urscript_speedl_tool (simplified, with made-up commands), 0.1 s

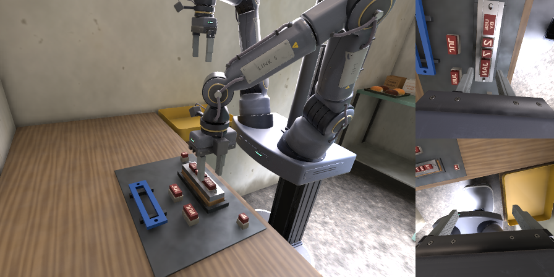R -15 92 864, 0 100 0, -41 0 91, 110. L 32 346 510, 0 100 0, 86 0 50, 44. Camera 1295, 3 43 90, 100 -7 0

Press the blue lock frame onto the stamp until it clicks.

right: speedl(in_tool([0.000, 0.000, 0.000, 0.00, 0.00, 0.00]), a=5)
right: rq_move(0)
left: speedl(in_tool([0.017, -0.089, -0.017, 0.00, 0.00, 0.00]), a=5)
left: rq_move(103)
